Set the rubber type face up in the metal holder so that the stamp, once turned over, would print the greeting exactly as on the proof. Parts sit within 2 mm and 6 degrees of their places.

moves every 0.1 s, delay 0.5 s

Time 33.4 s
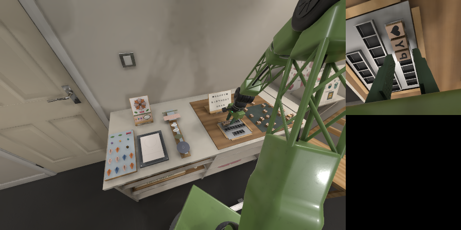C547 R605664385500600500471500596033e588499330

R555501525500470500500
R555501525500469500500
R556500525501469499500
R555500526501470499500
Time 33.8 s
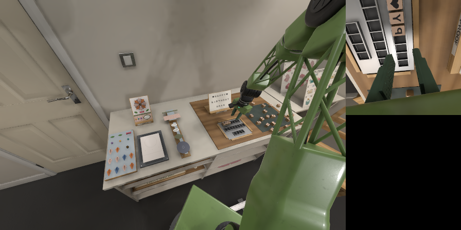C547 R617658391500600500449500586033e596501329

R555500525500470500500
R556500525500470500500
R555501525501470499500
R555501525501469499500
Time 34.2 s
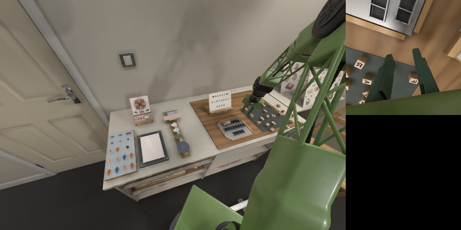C547 R642658402499600500416499554033e610509334

R555501525501469499500
R555503526500470499500
R555506525500470499500
R550511523501472500500
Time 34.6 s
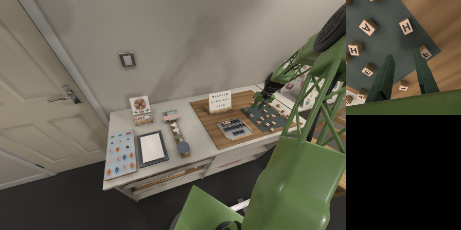C547 R667658413499600500401499511033e624521338

R542513519501477500500
R530512515501483499500
R519510510500489499500
R510506505500494499500
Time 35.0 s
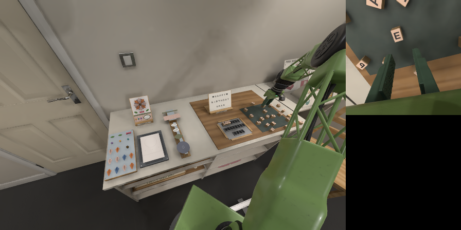C547 R691659424500600499406500465033e638536344

R504503503
hold
hold
R501500498
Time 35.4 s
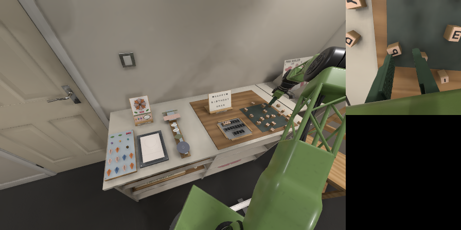C547 R708664431499600500422499437033e646550349

R502499496
R502499497
R501501499
R500506499
